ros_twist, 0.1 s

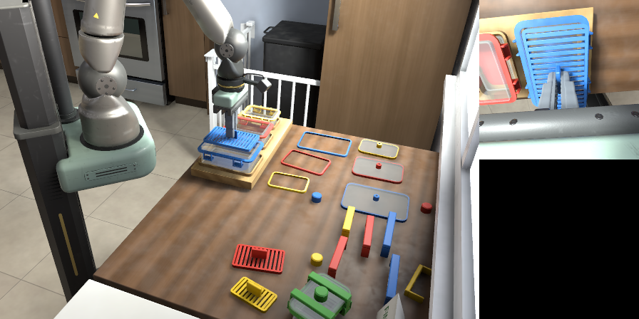R 318 -157 120, 0 -1 -100, -70 -72 1, 5. Base. Camera -36 -1087 686, 31 78 -55, 93 -37 1

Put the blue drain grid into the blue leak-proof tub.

twist: {linear: {x: 0.002, y: 0.009, z: -0.013}, angular: {x: 0.00, y: 0.00, z: 0.00}}
gripper: {position: 0.000}
cmd_vel: {linear: {x: 0.000, y: 0.000}, angular: {z: 0.00}}
